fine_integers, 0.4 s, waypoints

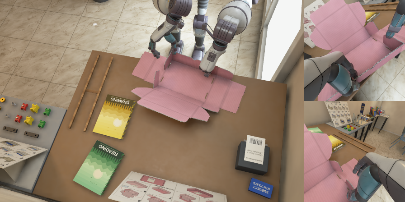R 649 21 916, 24 26 -94, 28 -94 -18, 61, tips 21 17 153, 30 98 155, 6 98 155. L 646 237 849, -25 3 -97, -94 24 25, 0, tips 23 -40 152, 31 -59 152, 6 -59 151. Base. Camera 1433 285 2087, -39 -20 -90, -28 96 -8
64856,2056,91610,-28613,-3762,-4091,6077,2121,1673,15332,2962,9772,15477,583,9807,15489,64650,23665,84885,18064,-23262,-2651,0,2322,-4036,15240,3106,-5878,15189,641,-5880,15054,0,0,0

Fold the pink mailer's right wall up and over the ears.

61726,-2231,91364,-29069,-2099,-7811,6076,2142,1696,15362,2949,9852,15476,587,9874,15484,64392,23566,83825,17938,-23263,-2762,0,2425,-6420,14417,2924,-4801,14689,597,-5910,15047,9,2,-1
